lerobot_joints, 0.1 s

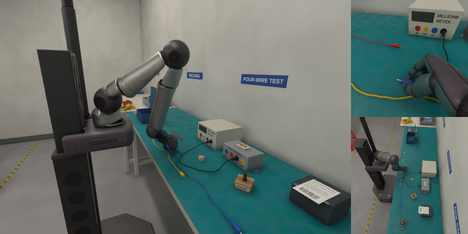R joints 39 59 17 140 -45 -48 20, 358 73 15, 0 59 -80, 100 -1 0, 1, tips 15 34 124, 16 56 125, 6 43 73, -10 40 65, -21 39 59. Torso joints 681. Base. Camera 46 -779 444, 38 89 -27, 92 -39 1
{"j1.pos": 38.5, "j2.pos": 59.2, "j3.pos": 17.0, "j4.pos": 139.9, "j5.pos": -45.0, "j6.pos": -47.9, "j7.pos": 20.3, "grip.pos": 1, "thumb_x.pos": 15.2, "thumb_y.pos": 34.2, "thumb_z.pos": 124.3, "index_x.pos": 16.5, "index_y.pos": 56.3, "index_z.pos": 125.4, "middle_x.pos": 6.0, "middle_y.pos": 43.3, "middle_z.pos": 73.0, "ring_x.pos": -9.7, "ring_y.pos": 40.3, "ring_z.pos": 65.2, "little_x.pos": -21.5, "little_y.pos": 38.9, "little_z.pos": 58.8, "t1.pos": 680.7, "forward.pos": 0.0, "left.pos": 0.0, "turn_left.pos": 0.0}

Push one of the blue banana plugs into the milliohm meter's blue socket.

{"j1.pos": 38.6, "j2.pos": 58.6, "j3.pos": 17.2, "j4.pos": 140.2, "j5.pos": -45.0, "j6.pos": -47.7, "j7.pos": 20.6, "grip.pos": 0, "thumb_x.pos": 16.2, "thumb_y.pos": 43.2, "thumb_z.pos": 121.3, "index_x.pos": 17.5, "index_y.pos": 48.3, "index_z.pos": 122.4, "middle_x.pos": 6.0, "middle_y.pos": 43.3, "middle_z.pos": 70.0, "ring_x.pos": -9.7, "ring_y.pos": 40.3, "ring_z.pos": 62.2, "little_x.pos": -20.5, "little_y.pos": 38.8, "little_z.pos": 56.8, "t1.pos": 680.8, "forward.pos": 0.1, "left.pos": 0.0, "turn_left.pos": 0.0}
